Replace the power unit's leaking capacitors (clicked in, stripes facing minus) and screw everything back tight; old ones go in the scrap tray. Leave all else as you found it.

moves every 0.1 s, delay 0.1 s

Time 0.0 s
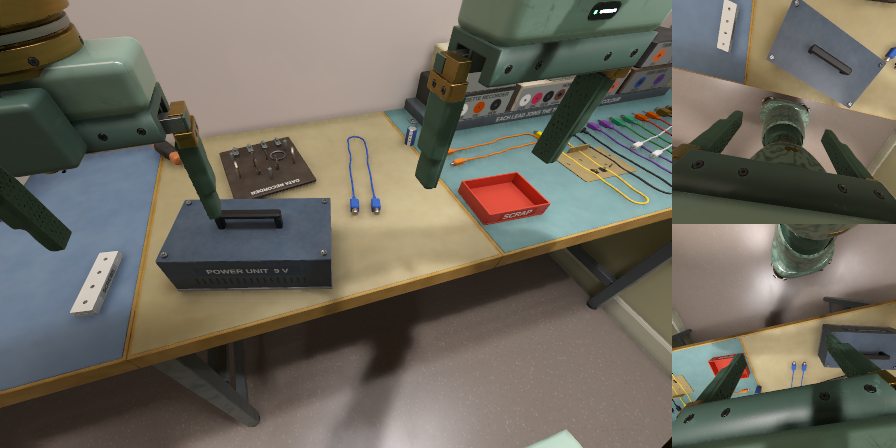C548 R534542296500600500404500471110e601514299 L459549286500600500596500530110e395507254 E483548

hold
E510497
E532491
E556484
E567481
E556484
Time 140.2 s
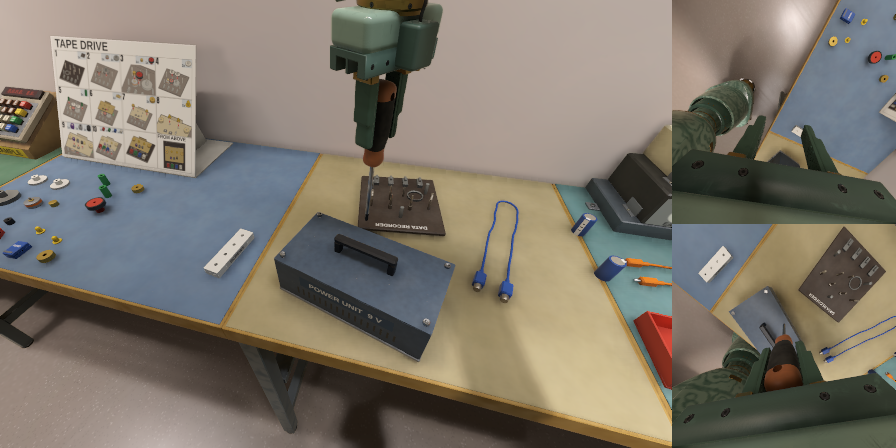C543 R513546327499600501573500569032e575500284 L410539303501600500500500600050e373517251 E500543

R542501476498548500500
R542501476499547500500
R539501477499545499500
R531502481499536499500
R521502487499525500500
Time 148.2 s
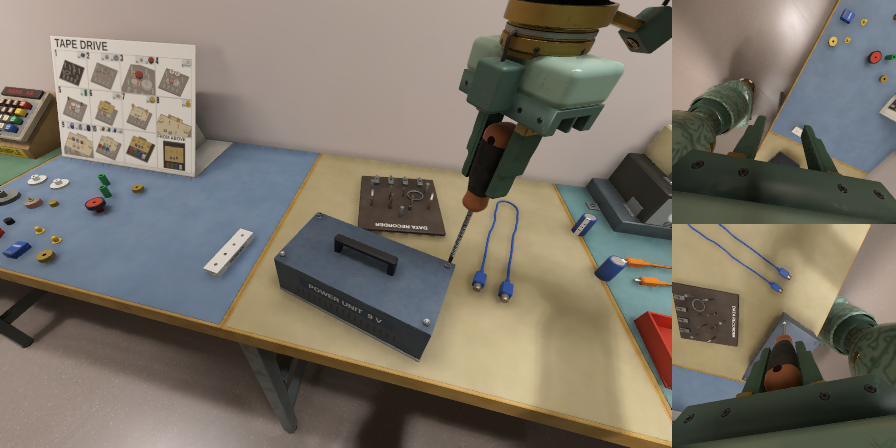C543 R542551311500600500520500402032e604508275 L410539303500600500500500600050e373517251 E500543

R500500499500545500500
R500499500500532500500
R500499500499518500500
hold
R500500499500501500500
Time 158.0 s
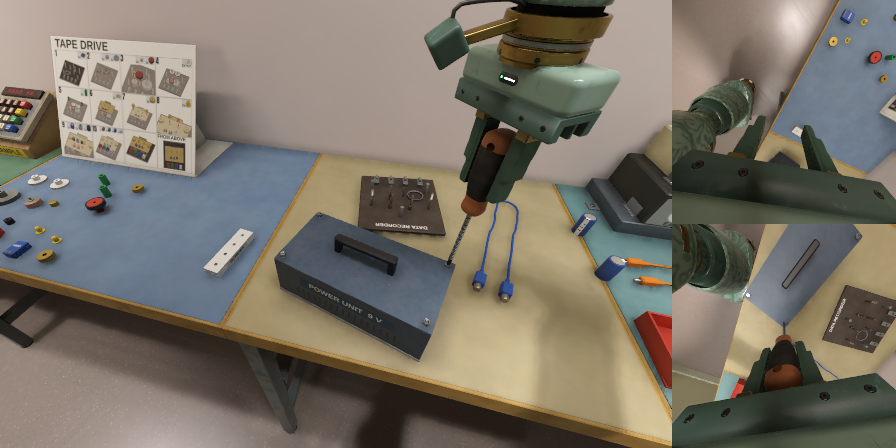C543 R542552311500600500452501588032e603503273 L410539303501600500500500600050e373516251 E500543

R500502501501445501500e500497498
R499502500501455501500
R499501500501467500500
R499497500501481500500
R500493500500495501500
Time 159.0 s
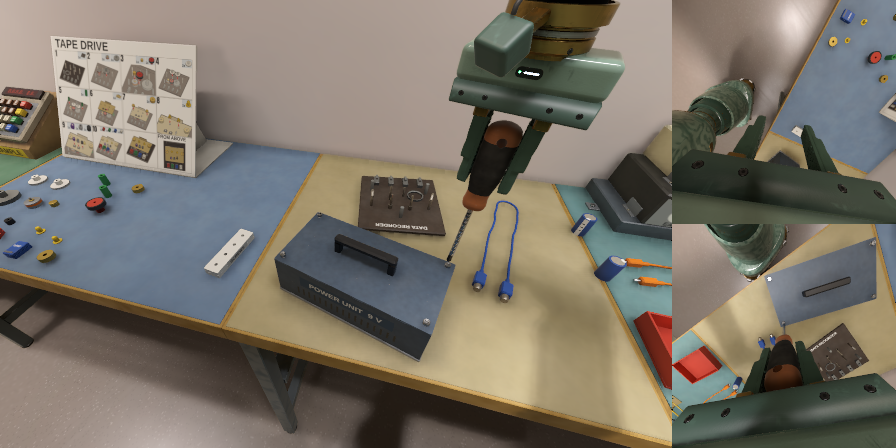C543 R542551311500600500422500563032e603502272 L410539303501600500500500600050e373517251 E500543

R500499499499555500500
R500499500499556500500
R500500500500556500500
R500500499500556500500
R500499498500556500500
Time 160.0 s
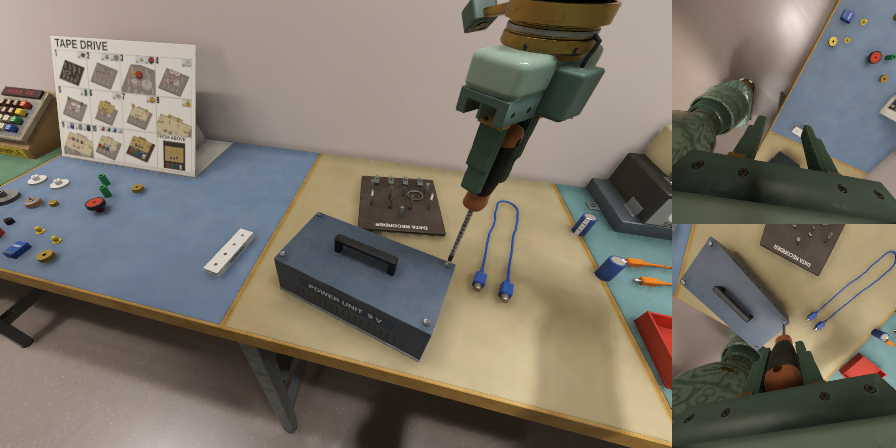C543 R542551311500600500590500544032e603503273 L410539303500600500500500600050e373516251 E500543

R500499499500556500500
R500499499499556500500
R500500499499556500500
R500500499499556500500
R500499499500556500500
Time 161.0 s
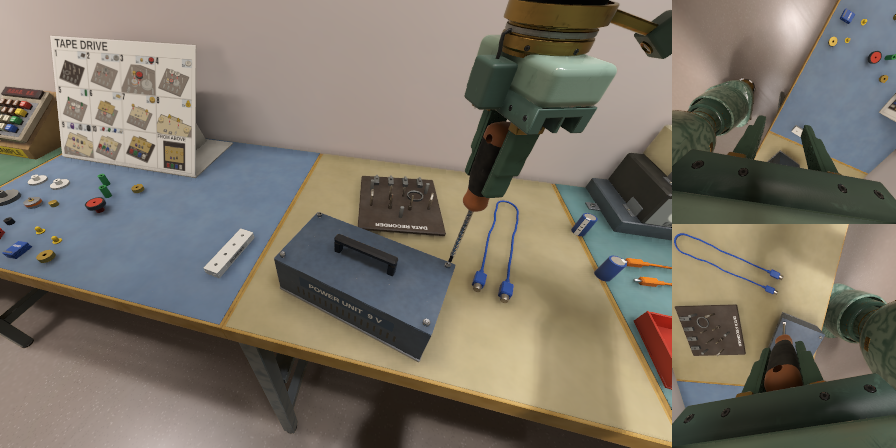C543 R542551311500600500500500400032e604507275 L410539303500600500500500600050e373517251 E500543

R500499499500532500500
R500499500500518500500
hold
hold
hold
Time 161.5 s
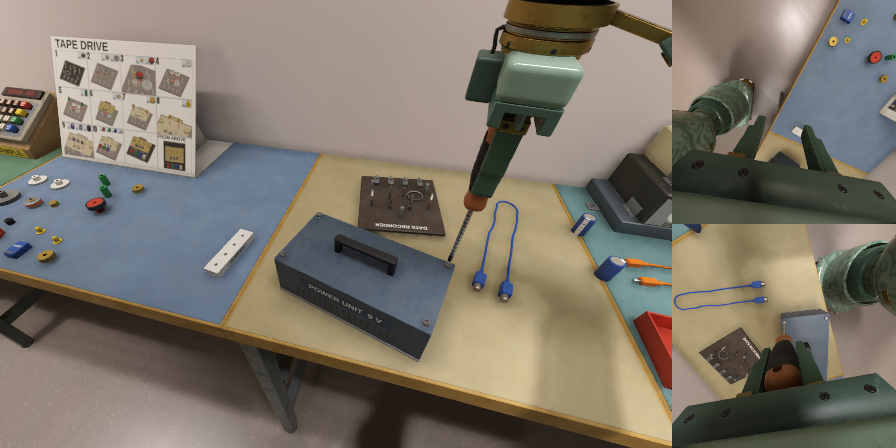C543 R542551311500600500461500408032e604508275 L410539303500600500500500600050e373517251 E500543

R500501499
R500503499
R500505499
R500506500500499500500
R500504500500490500500
R500502500500477500500
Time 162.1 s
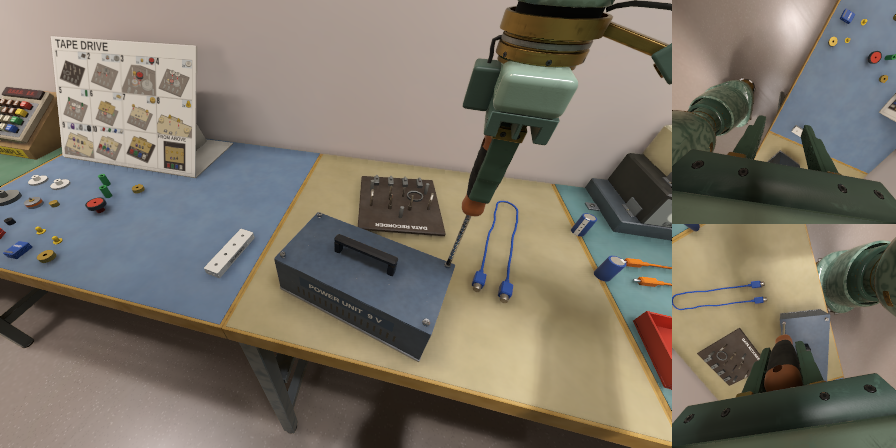C543 R542553311500600500462500407032e604509276 L410539303500600500500500600050e373517251 E500543

R500502499500461500500
R500502499500450500500
R500502499500445500500
R501502499500444500500
R501502500501443500500
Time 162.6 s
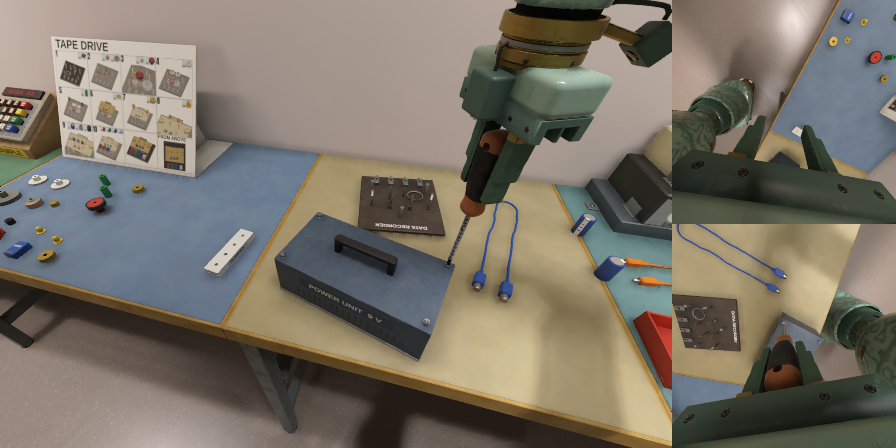C543 R542553311500600500530500405032e604508275 L410539303500600500500500600050e373517251 E500543

R501502500501443500500
R501502500501443500500
R501502500501444500500
R501502500501444500500e499495497
R500502500501443500500
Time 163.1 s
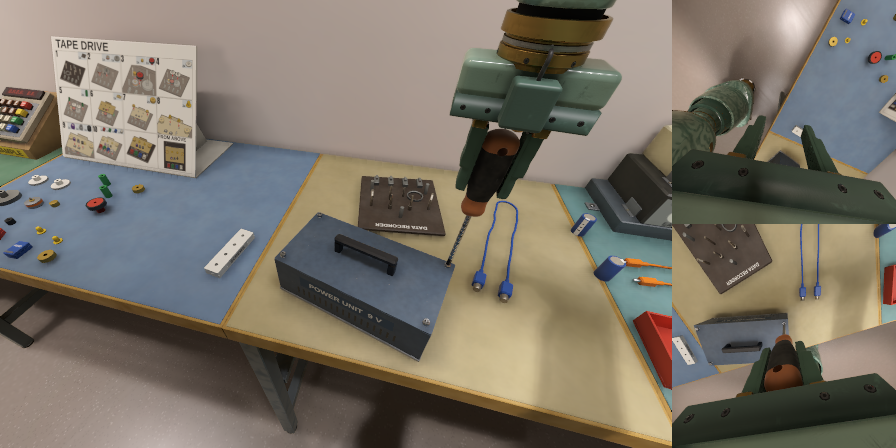C543 R542553311499600500597501475032e604506274 L410539303501600500500500600050e373517251 E500543

R500502500501443500500
R500502501501443500500
R501502501501443500500
R501502501501443500500
R500502501501443500500
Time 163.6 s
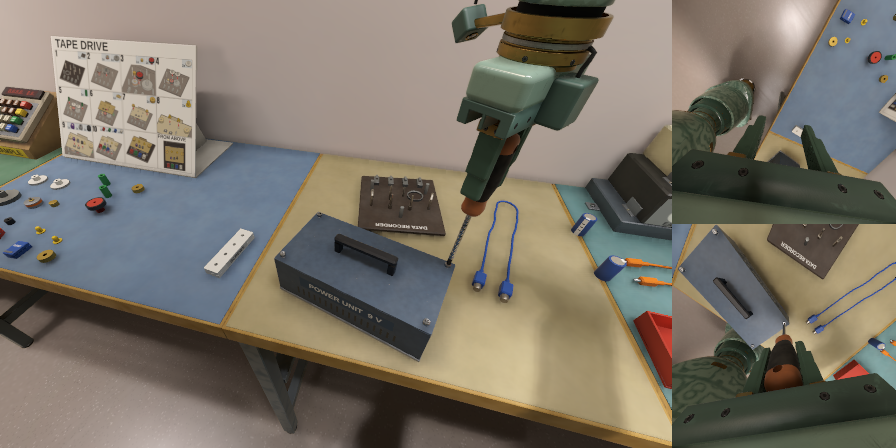C543 R542552311500600499579501561032e604504273 L410539303500600500500500600050e373517251 E500543

R500502501501444500500
R500502501501444500500
R500502501501443501500
R500502501501443501500
R500502500501443501500e501497497
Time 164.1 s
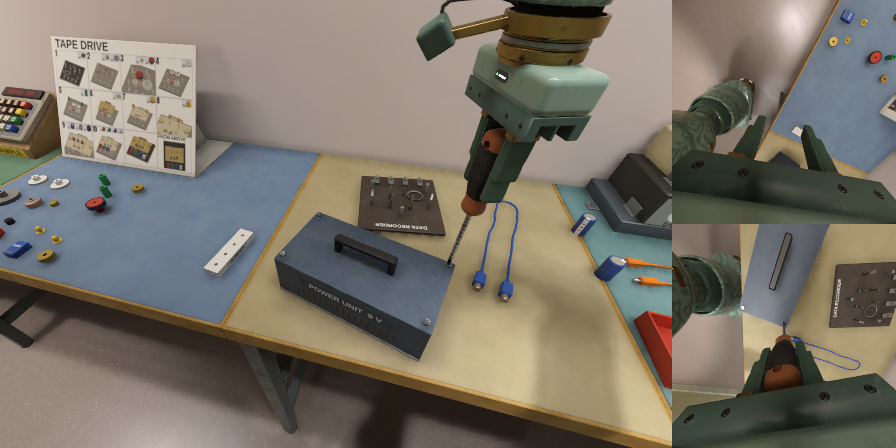C543 R542552311500600499491501600032e603503273 L410539303500600500500500600050e373517251 E500543

R499502500501443501500
R499502500501445500500
R499502501501455500500
R500501500501467501500
R500497500500481501500
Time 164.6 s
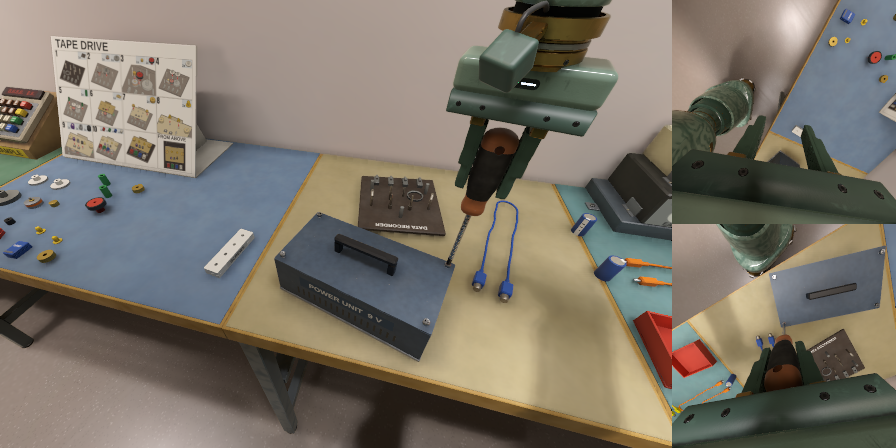C543 R542552311501600500409501541032e603502272 L410539303500600500500500600050e373517251 E500543

R500493500500494501500
R500492500500510501500
R500496499500523500500
R500499499500538500500
R500500500500549500500
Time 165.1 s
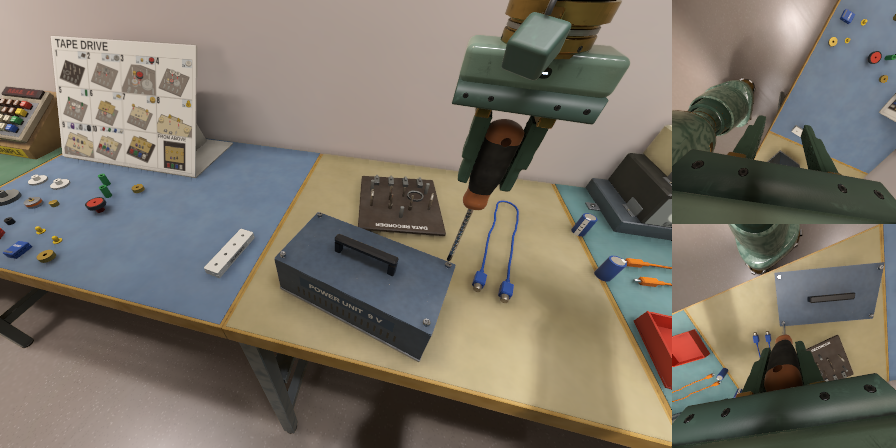C543 R542550311500600500409500541032e603501272 L410539303501600500500500600050e373517251 E500543

R501499499500555500500
R501499499499556500500
R500499499499556500500
R500500500500555500500e500499499
R500500499500555500500
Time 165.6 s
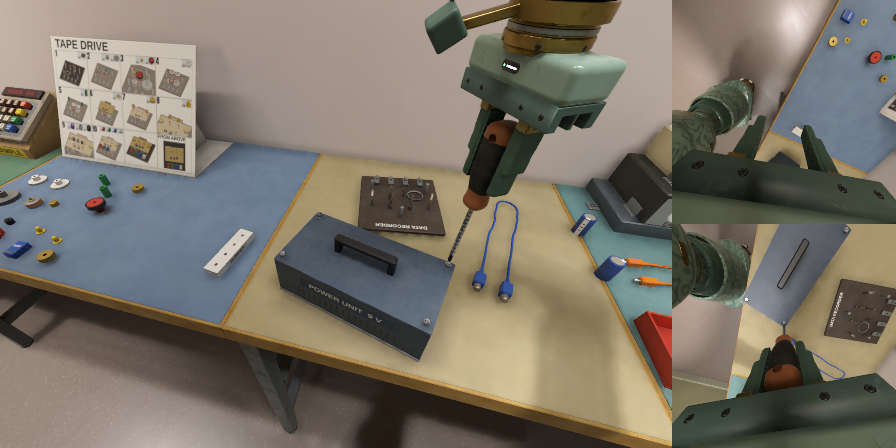C543 R542550311500600499481500598032e603502272 L410539303500600500500500600050e373516251 E500543

R500499499500556500500
R500499499500556500500
R500499499499556500500
R500500499499556500500
R500499499500556500500
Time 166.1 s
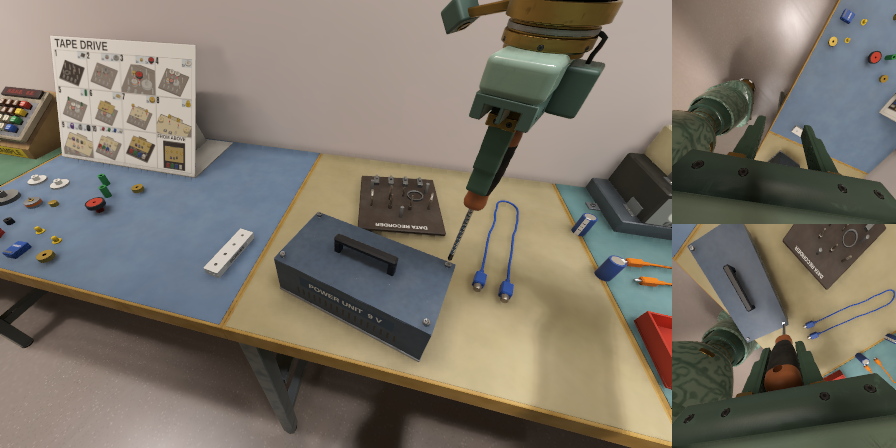C543 R542550311500600500573500569032e603503272 L410539303500600500500500600050e373516251 E500543

R500500499500556500500
R500500499499556500500
R500499499499556500500
R499499499500556500500
R499499499500556500500
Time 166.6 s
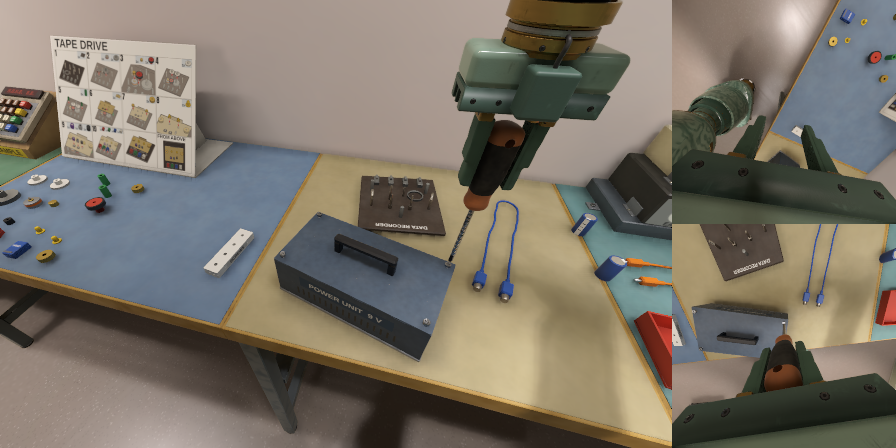C543 R542550311500600500597500475032e604504273 L410539303500600500500500600050e373516251 E500543

R500500499499556500500e500500500
R500499500499556500500
R500499500499556500500
R500499500500556500500
R500500500500554500500
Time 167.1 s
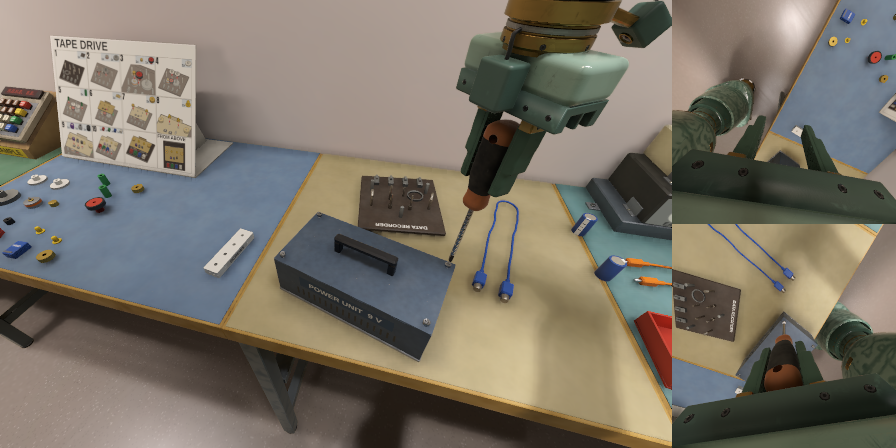C543 R542550311500600500530500405032e603505274 L410539303500600500500500600050e373516251 E500543

R500500499499544500500
R500499499499533500500
R500499499500518500500
hold
R500499499500501500500
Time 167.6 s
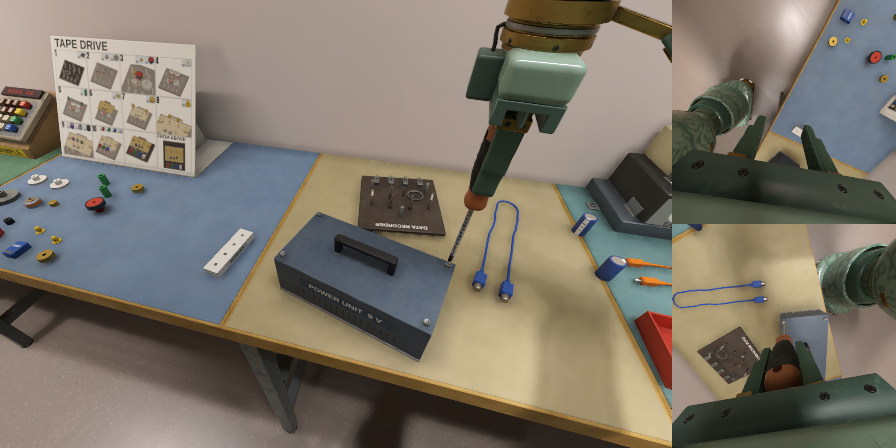C543 R542550311500600500462500408032e604507275 L410539303500600500500500600050e373516251 E500543

R500499500
hold
hold
R500501499
R500503499
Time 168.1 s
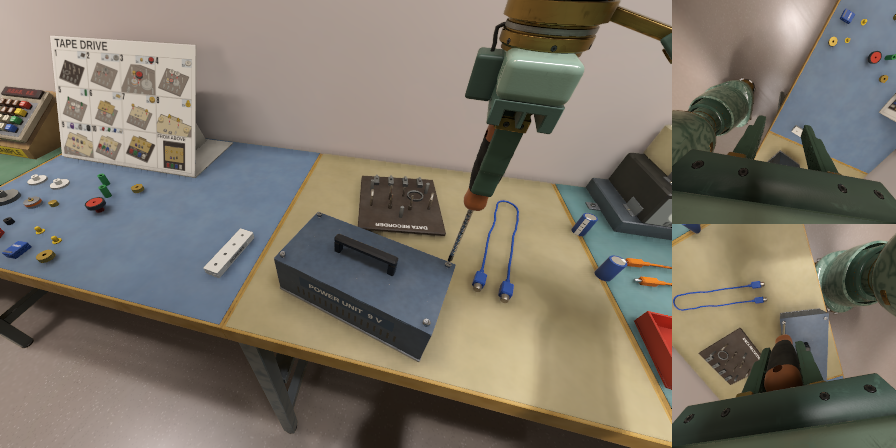C543 R542550311500600500461500408032e604507275 L410539303500600500500500600050e373516251 E500543

R500505499
R500506500500498500500
R501504500500489500500
R500502499500477500500
R500502499501462500500
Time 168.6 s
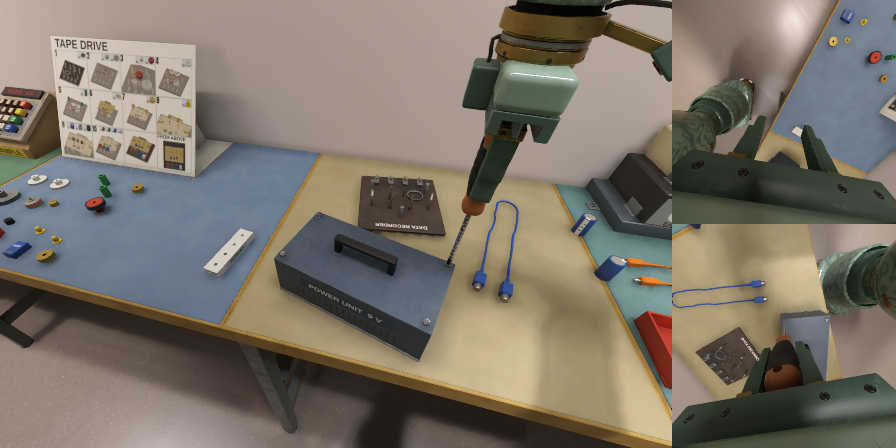C543 R542552311500600500467500406032e604508275 L410539303500600500500500600050e373516251 E500543

R500502499501450500500
R501502500500445500500
R501502500500444500500
R501502500500443500500
R501502500501443500500
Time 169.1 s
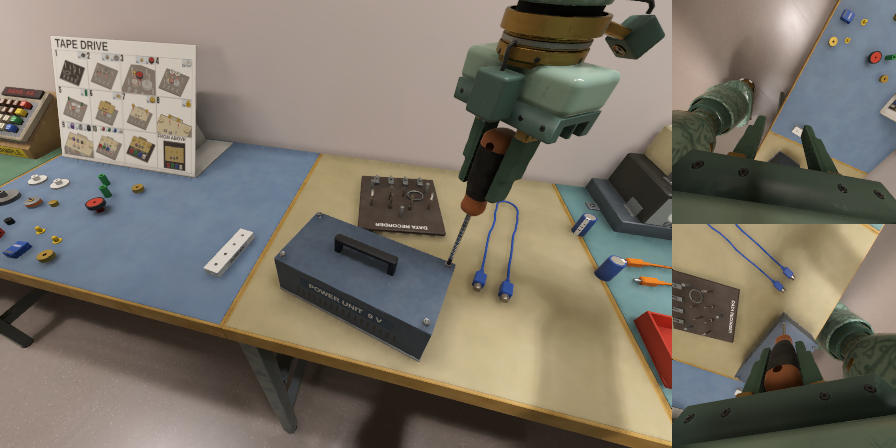C543 R542552311500600500548500412032e604506274 L410539303501600500500500600050e373516251 E500543

R501502500501444500500e500494496
R501502500501444500500
R501502500501443500500
R500502500501443500500
R500502500501443500500
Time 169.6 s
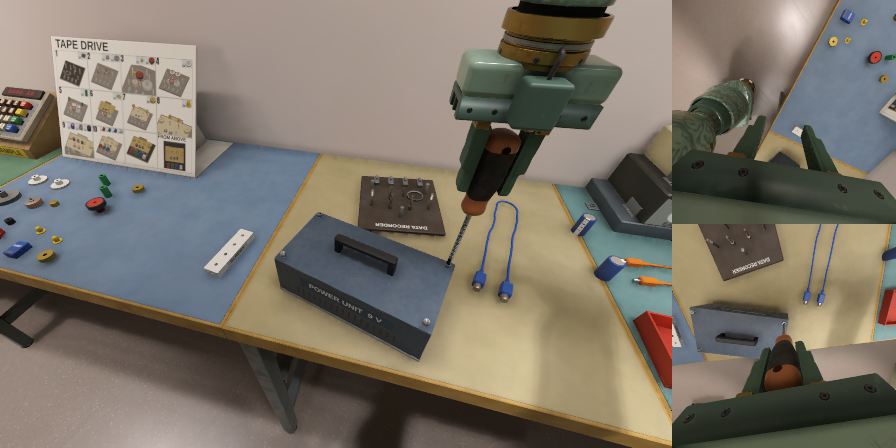C543 R542552311499600500600501495032e604504273 L410539303501600500500500600050e373517251 E500543

R501502500501443500500
R501502501501443500500
R501502501501444500500
R500502501501444500500
R500502501501443500500
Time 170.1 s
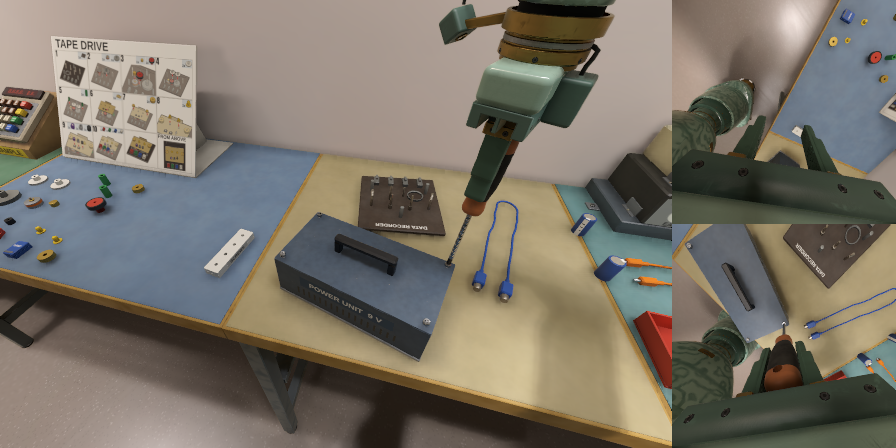C543 R542552311500600499558501582032e604504273 L410539303501600500500500600050e373517251 E500543

R500502501501443500500
R500502501501443501500
R500502501501443501500
R500502501501444501500e501497497
R500502500501444501500
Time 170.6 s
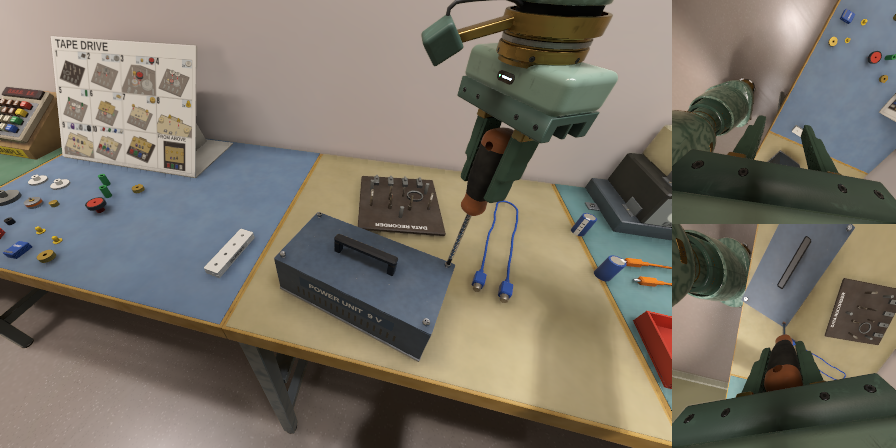C543 R542552311500600499471501596032e603503273 L410539303500600500500500600050e373517251 E500543

R499502500501445500500
R499502500501454500500
R500501501501467501500
R500497500500482501500
R500493500500495501500
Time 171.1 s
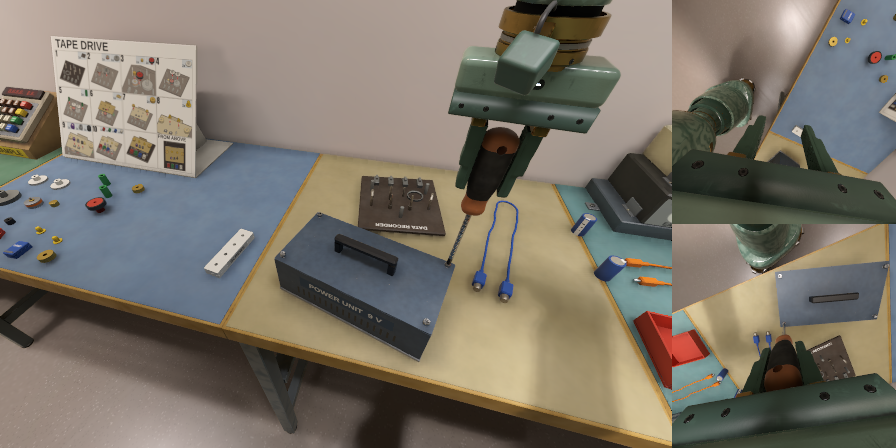C543 R542552311500600500405500532032e603502272 L410539303501600500500500600050e373517251 E500543

R500492500501509500500
R500496499500523500500
R500499499500538500500
R500500500499549500500
R501499499499554500500
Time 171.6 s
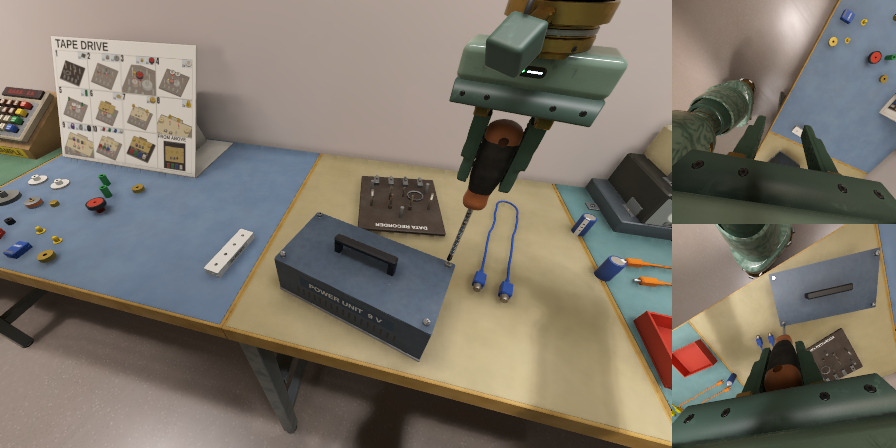C543 R542550311500600500412500548032e603501272 L410539303500600500500500600050e373517251 E500543

R501499499500556500500
R500499499500556500500
R500500499500556500500e500499499
R500500499500556500500
R500499499500556500500
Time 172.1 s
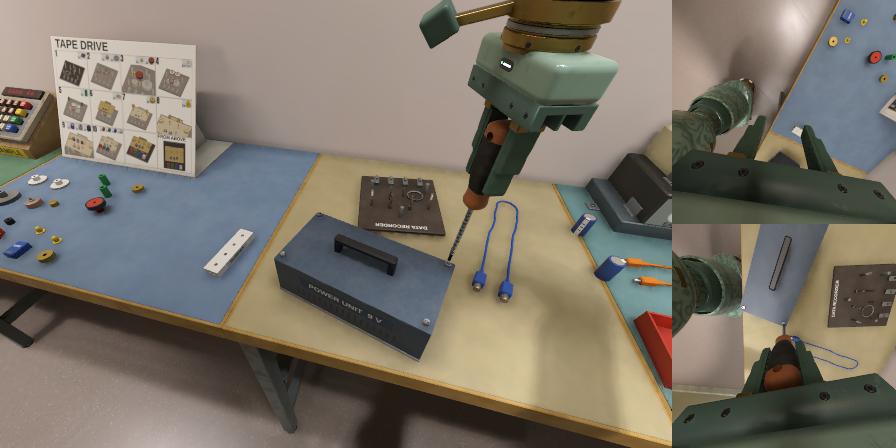C543 R542550311500600500501500600032e603502272 L410539303500600500500500600050e373517251 E500543

R500499499500555500500
R500499499499556500500
R500500499499556500500
R500499499500556500500
R500499499500556500500
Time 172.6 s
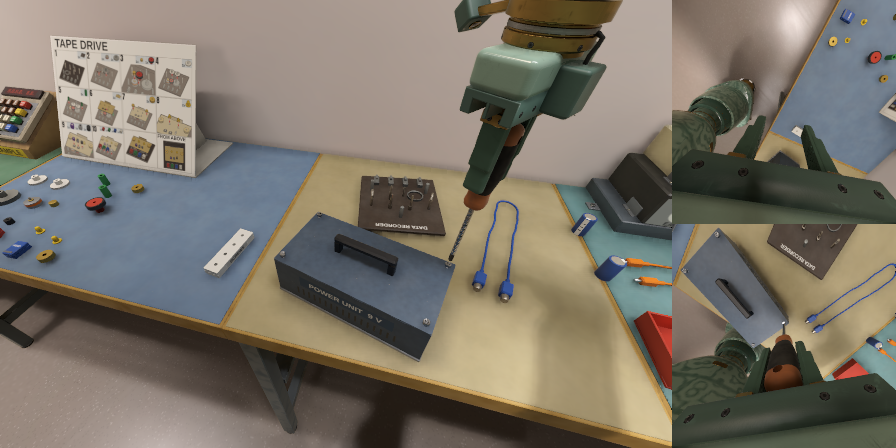C543 R542550311500600500579500561032e603503272 L410539303500600500500500600050e373516251 E500543

R500499499500556500500
R500500500499556500500
R499500500499556500500
R499499499500556500500
R500499499500556500500e500500500
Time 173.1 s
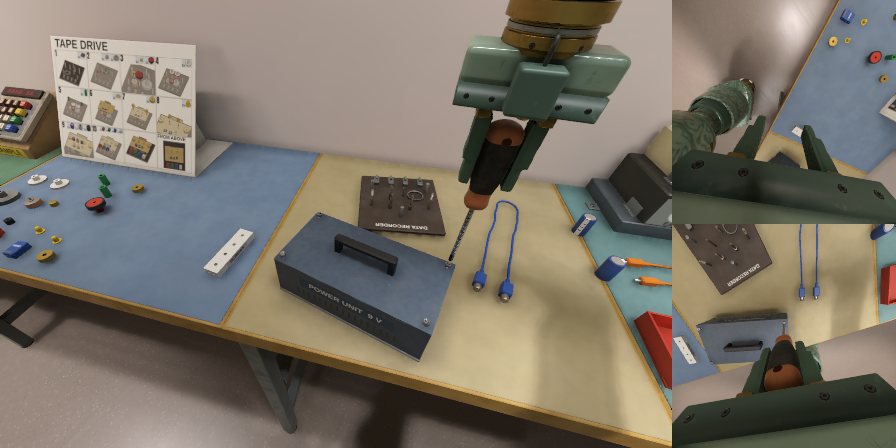C543 R542550311500600500590500456032e603504273 L410539303500600500500500600050e373516251 E500543

R500500499500556500500
R500499500499556500500
R500499500499556500500
R500499500499554500500
R500500499500544500500
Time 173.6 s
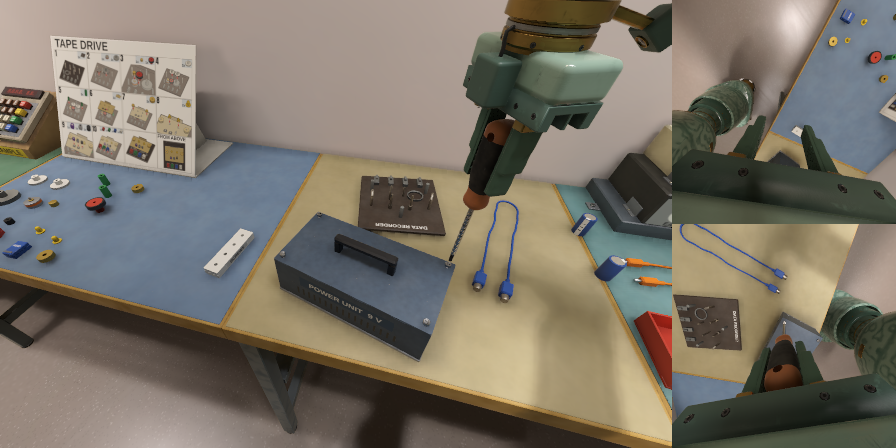C543 R542550311500600500510500401032e603505274 L410539303500600500500500600050e373516251 E500543

R500500499500532500500
R500499499500518500500
hold
hold
R500500499500500500500
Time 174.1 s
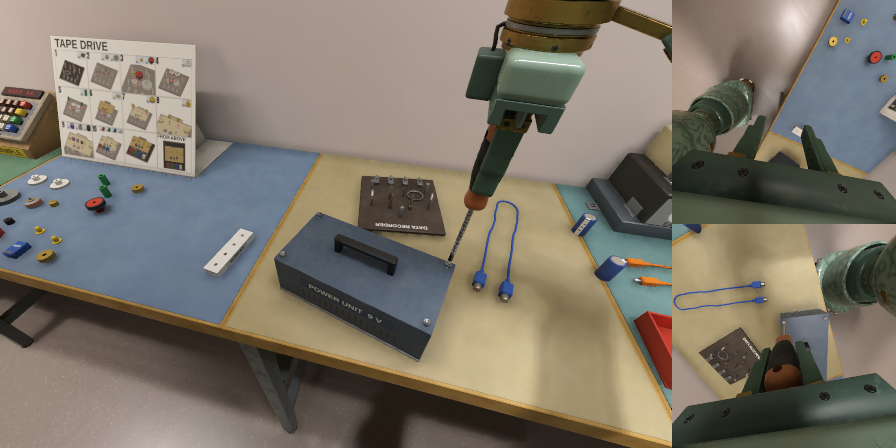C543 R542550311500600500461500408032e604506274 L410539303500600500500500600050e373516251 E500543

hold
hold
R500500500
R500502500
R500505500
R500507499500498500500
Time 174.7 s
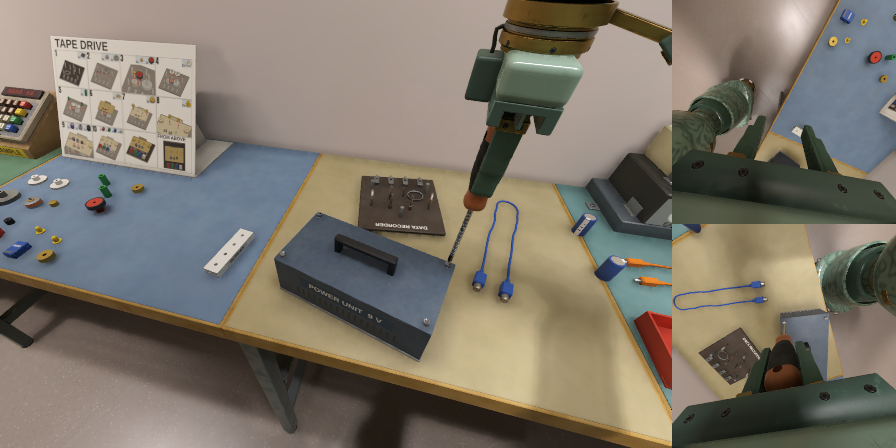C543 R542551311500600500461500408032e604506275 L410539303500600500500500600050e373516251 E500543

R500504499500489500500
R500502499501476500500
R500502500500461500500
R501502500500449500500
R501502500500443500500
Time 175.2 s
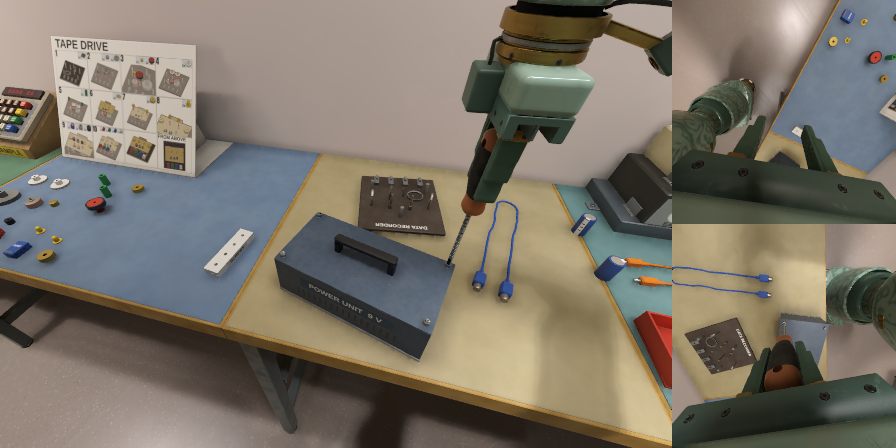C543 R542552311500600500492500400032e604507275 L410539303500600500500500600050e373517251 E500543

R501502499501442500500e501497497
R501502499501442500500
R501502500501441500500
R501502500501441500500
R501502500501442500500
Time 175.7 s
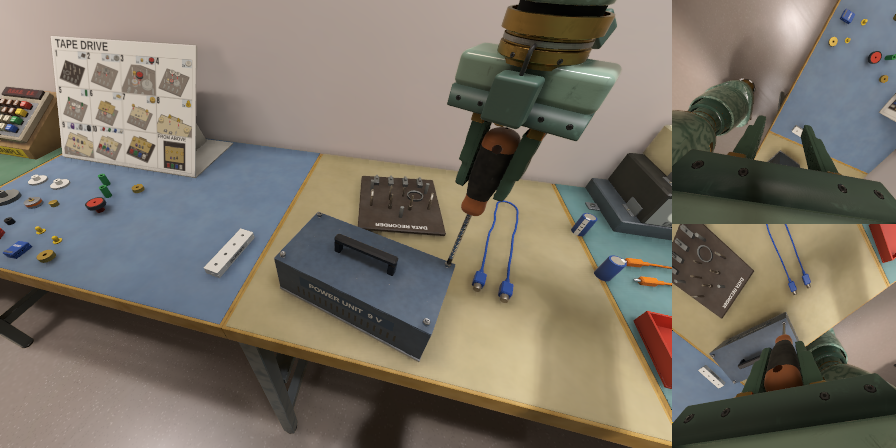C543 R542552311500600500575500434032e604505274 L410539303501600500500500600050e373517251 E500543

R501502500501442500500
R501502501501441500500e499495497
R500502501501441500500
R500502501501442500500
R500502501501442500500
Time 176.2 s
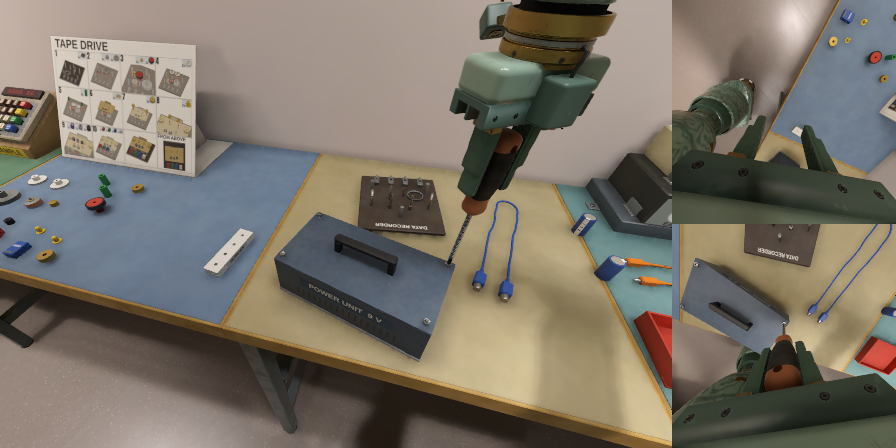C543 R542552311500600499591501541032e603503273 L410539303500600500500500600050e373516251 E500543

R501502501501442500500
R501502501501441501500
R500502501501443501500
R500502501501453500500
R500502500501466500500
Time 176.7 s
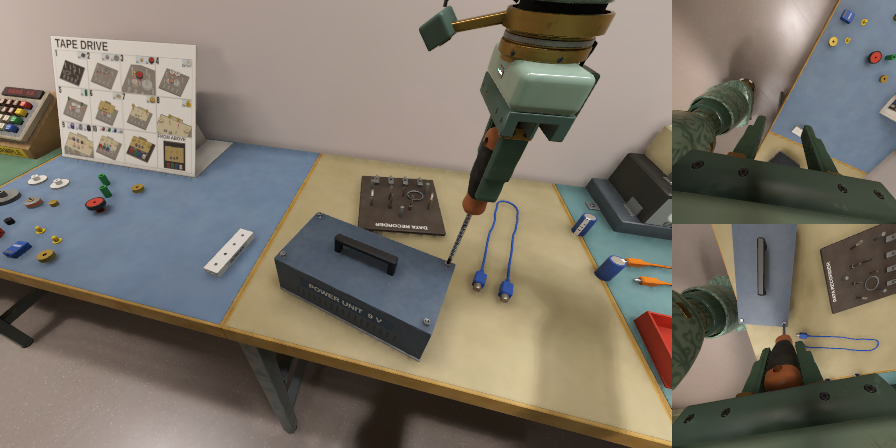C543 R542552311500600499511501599032e603503272 L410539303500600500500500600050e373516251 E500543

R500502500501481500500
hold
hold
hold
R500497501
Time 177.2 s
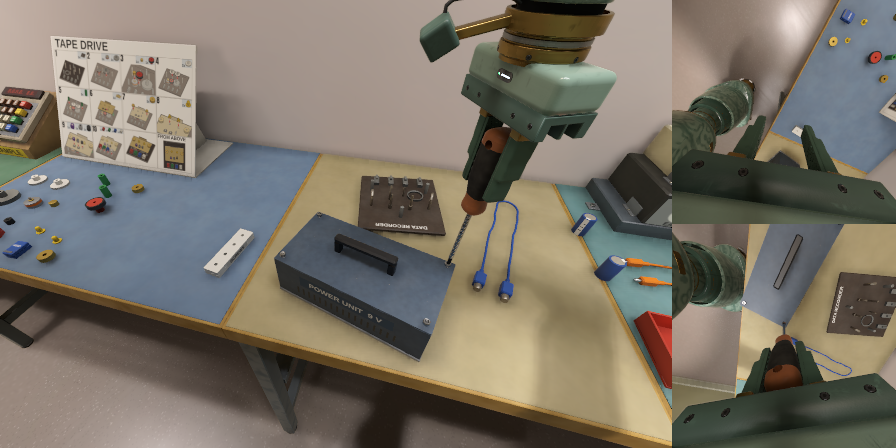C543 R542552311500600500479500598032e603502272 L410539303500600500500500600050e373516251 E500543

R500492501
R500483500
R499477499501500501500
R492470502500501505500
R483469506500502509500 L502500500
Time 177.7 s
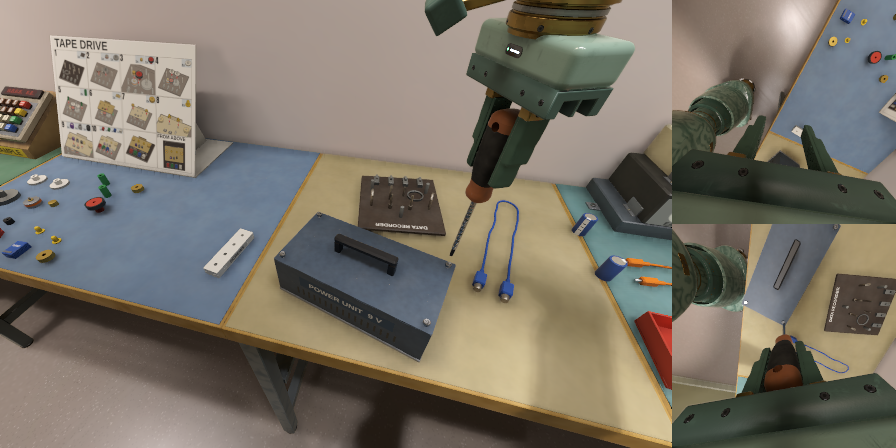C543 R542546311500600500479500598032e602500271 L410539303500600500500500600050e373516251 E500543

R470483512500504514500 L508500503500500498500
R460499517499505519500e493515517 L516501505500500495500e504500508
R455509520498506522500 L531502511500500491500
R454510520498506523500 L544502515500500487500
R454510519498506523500 L553502518500500484500
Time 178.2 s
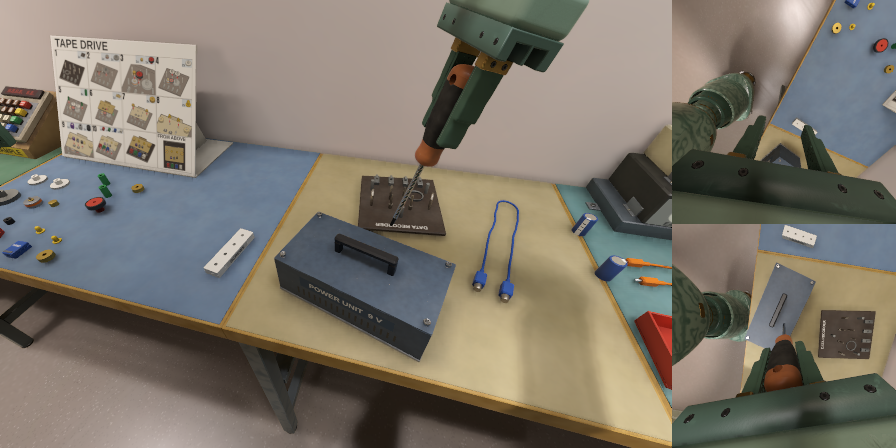C543 R528540317477597499486497599032e598503277 L415539305505600500500500600050e375517254 E500543

R455510519498506523500 L557502519500500482500
R458509518498506522500 L558501519500500481500
R463507516497505519500 L558501519500500481500
R473504511498503514500 L558501519500500482500
R483503507499502509500 L558500519500500482500
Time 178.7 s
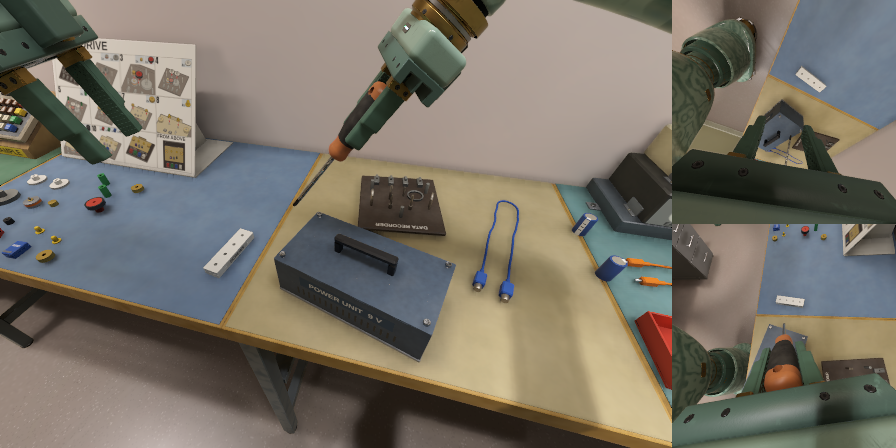C543 R503545327440580499498499600032e594518286 L446540316536593499500501600050e383524270 E500543

R492501502 L559500519501500481500
L558500519501500481500
L552499518501500483500
L545499515500499485500
L533499511500499489500
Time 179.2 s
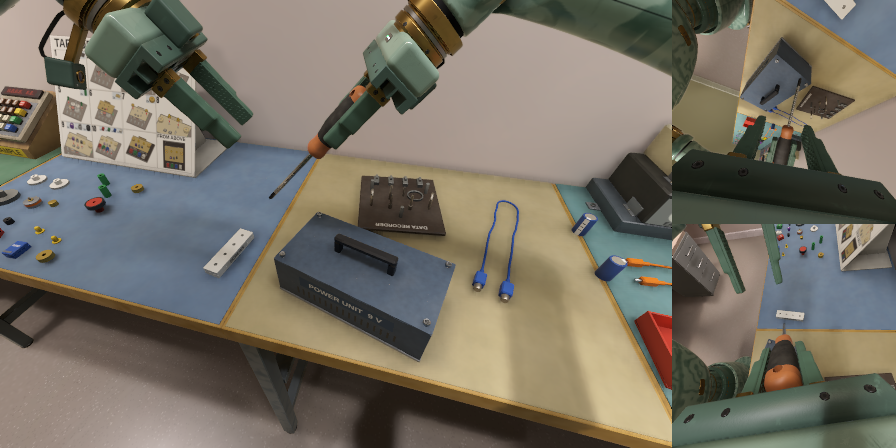C543 R499546329434575500500500600032e592522288 L475541326563578499501500600050e396534284 E500543

L520499506501500493500
L508499503
hold
hold
L500500499
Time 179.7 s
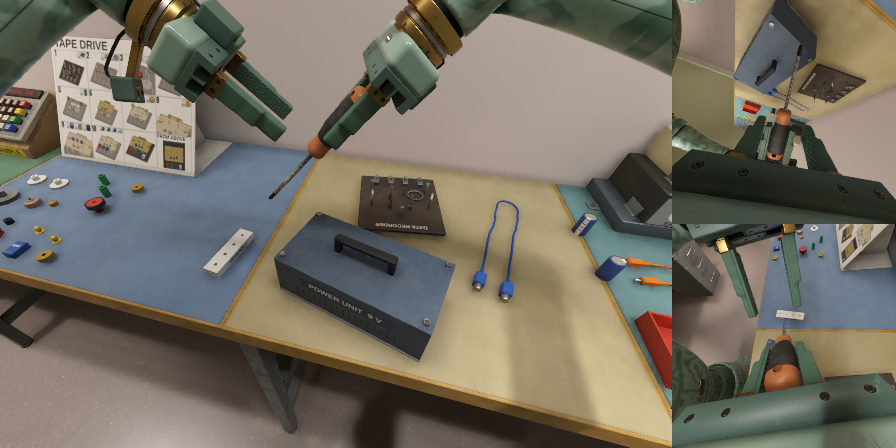C543 R499546329434575500500500600032e593522288 L485540329571571500500500600050e400538287 E500543

L501500499
L504503499
L508507500
L515512500
L519516500500500501490
L520517499
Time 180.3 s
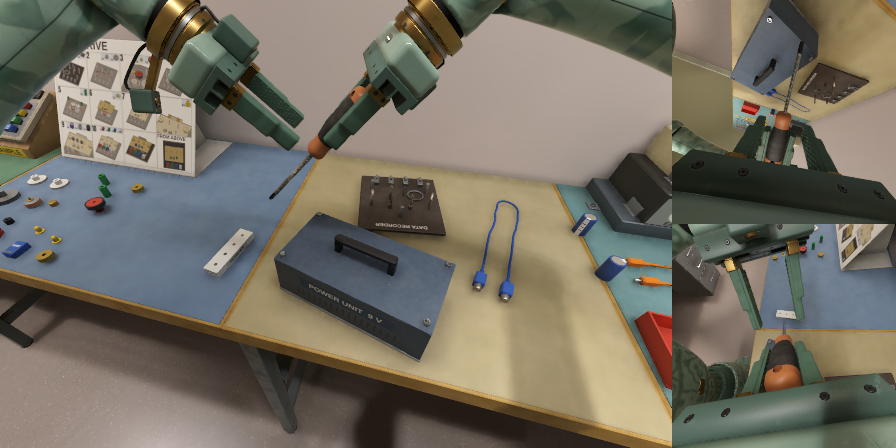C543 R499546329434575500500500600032e593522288 L489544329571571500500500600050e402539288 E500543

L517516499
L512512499
L507507499
hold
L501500499
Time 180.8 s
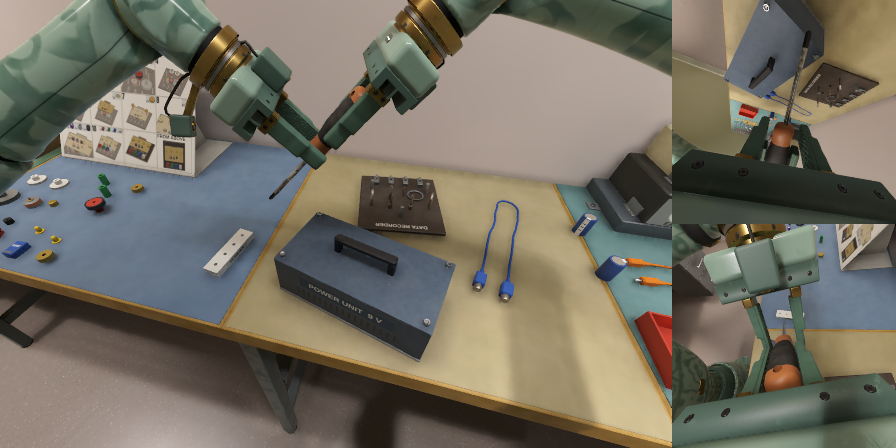C543 R499546329434575500500500600032e593522288 L496551329570571500500500600040e406543290 E500543

hold
L500499500500500500460
hold
hold
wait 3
R500500499500500500523
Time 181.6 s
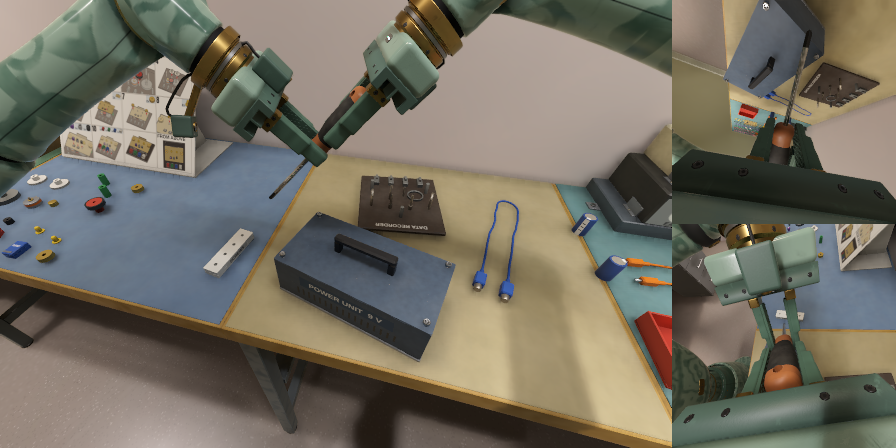C543 R499546329434575500500500600032e593522288 L496551330570571500500500600026e406543290 E500543

hold
hold
hold
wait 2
R503496499
R507491499
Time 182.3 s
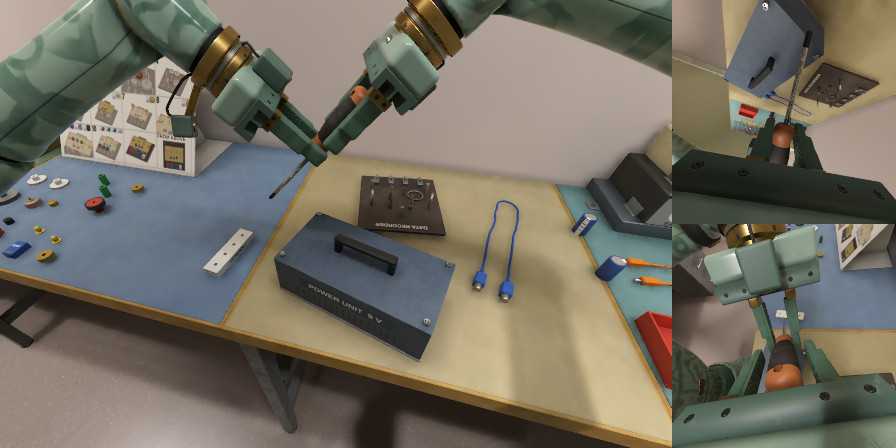C543 R499546329434575500500500600055e593522288 L496551330570571500500500600026e406543290 E500543

R515482499
R525472499
R535467497500500499500 L498502501500500502500
R544470493500500496500 L495506505501500505500
R550481488500500492500 L489512512501501510500
